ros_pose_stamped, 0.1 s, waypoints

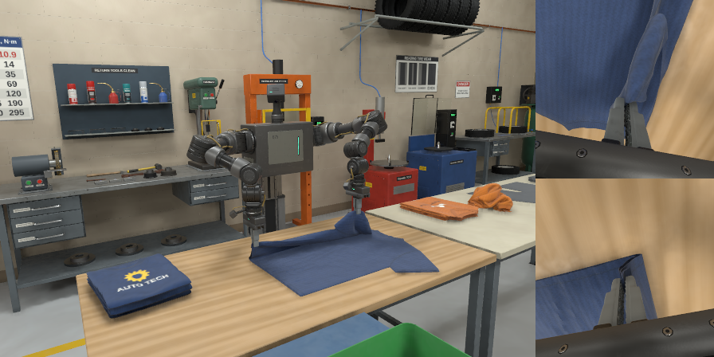R 498 -385 82, 1 0 -100, -100 0 -1, 5. L 532 128 139, 0 0 -100, -100 0 0, 4. Base. Camera 1777 -1022 621, -86 47 -19, 49 87 -3
right_pose: {position: {x: 0.4979, y: -0.3852, z: 0.0825}, orientation: {x: -0.707, y: 0.707, z: -0.002, w: 0.005}}
right_gripper: {position: 0.0052}
left_pose: {position: {x: 0.5320, y: 0.1285, z: 0.1389}, orientation: {x: 0.707, y: -0.708, z: 0.001, w: 0.000}}
left_gripper: {position: 0.0043}
base: {forward: 0.0000, left: 0.0000, turn_left: 0.000}

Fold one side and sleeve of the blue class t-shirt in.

right_pose: {position: {x: 0.4811, y: -0.3853, z: 0.0824}, orientation: {x: -0.706, y: 0.708, z: 0.001, w: 0.001}}
right_gripper: {position: 0.0069}
left_pose: {position: {x: 0.5154, y: 0.1284, z: 0.1381}, orientation: {x: 0.708, y: -0.706, z: 0.000, w: 0.000}}
left_gripper: {position: 0.0063}
base: {forward: 0.0147, left: 0.0000, turn_left: 0.000}
